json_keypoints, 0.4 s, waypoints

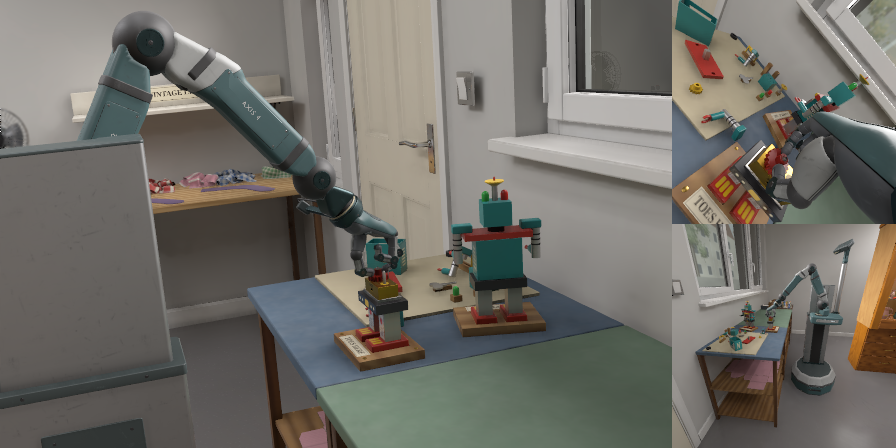R 132 -522 140, -4 -3 -100, 17 -99 3, 9, tips 18 29 108, 19 61 108, 6 45 63. Base. Camera -1180 -80 557, 94 -26 -22, -29 -96 -8
{"arm": {"points": [136.5, -518.0, 259.4, 129.4, -507.8, 139.2, 134.3, -536.5, 140.0], "thumb": [18.0, 29.1, 107.6], "index": [19.1, 61.4, 108.4], "middle": [6.2, 45.0, 62.9]}, "base": [0.0, 0.0, 0.000]}

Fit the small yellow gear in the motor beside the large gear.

{"arm": {"points": [136.3, -518.0, 265.4, 129.1, -506.4, 145.2, 134.5, -537.9, 146.0], "thumb": [18.0, 28.1, 106.6], "index": [18.1, 65.4, 107.4], "middle": [6.2, 44.3, 72.6]}, "base": [0.1, 0.0, -0.001]}
